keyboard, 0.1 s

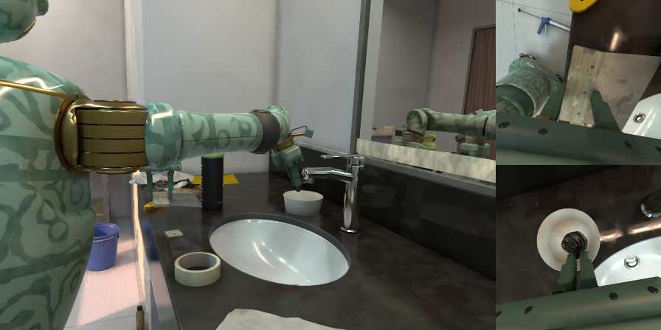R 156 246 1060, 37 92 13, 35 0 -94, 7. L -237 268 948, -1 100 0, 95 0 30, 41. Camera 347, 0 18 98, 100 -2 0

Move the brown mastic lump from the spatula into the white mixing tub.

R> d4 f3 w6 q1 l1 L> f2 w1 q1 x10
